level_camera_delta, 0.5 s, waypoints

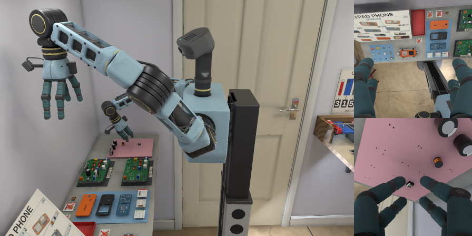R -288 740 1396, 34 90 26, -62 1 78, 20, tips 19 -18 131, 19 18 131, -19 18 131, -19 -18 131. L -318 279 718, 0 100 0, 5 0 100, 112, tips 19 66 131, 19 -66 131, -19 -66 131, -19 66 131. Base. Camera 813, 0 41 91, 100 0 0

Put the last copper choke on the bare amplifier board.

R474528541505497496501t500501500i500501500m500499500r500500500 L500500500500500500500 B500500500
